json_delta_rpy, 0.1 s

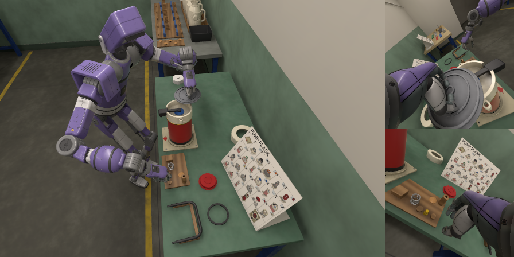R 461 -375 117, -1 -1 -100, 87 49 -1, 30, tips 15 24 125, 24 69 126, 7 69 126, -10 40 66. L 435 65 319, 1 1 -100, -55 84 0, 11, tips 18 -29 107, 18 -64 108, 6 -45 63, -10 -42 56. Base. Camera 811 -833 1122, -24 62 -75, 93 36 0

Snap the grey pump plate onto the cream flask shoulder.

{"left": {"position": {"x": -8.3, "y": -19.6, "z": -5.8}, "rotation": {"roll": -0.1, "pitch": -0.1, "yaw": -1.0}, "grip": 0.00}}
